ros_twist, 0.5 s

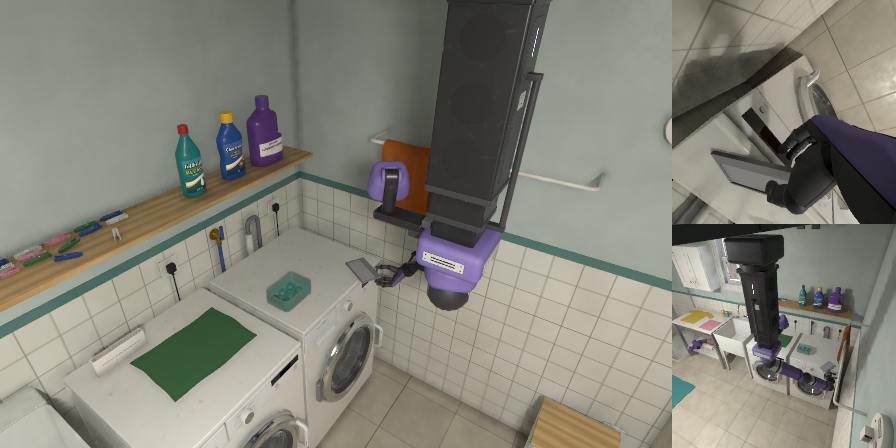R 457 -463 853, 96 27 0, 0 0 -100, 40, tips 15 20 122, 21 75 123, 4 75 123, -12 76 120, -28 78 107. Base. Camera -244 901 2027, 49 -71 -51, -82 -57 0

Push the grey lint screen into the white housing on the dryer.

twist: {linear: {x: 0.038, y: 0.012, z: -0.001}, angular: {x: 0.00, y: 0.00, z: 0.00}}
gripper: {position: 0.040}
thumb: {thumb_x: 0.000, thumb_y: 0.000, thumb_z: 0.000}
index: {index_x: 0.000, index_y: 0.000, index_z: 0.000}
middle: {middle_x: 0.000, middle_y: 0.000, middle_z: 0.000}
ring: {ring_x: 0.000, ring_y: 0.000, ring_z: 0.000}
little: {little_x: 0.000, little_y: 0.000, little_z: 0.000}
cmd_vel: {linear: {x: 0.000, y: 0.000}, angular: {z: 0.000}}
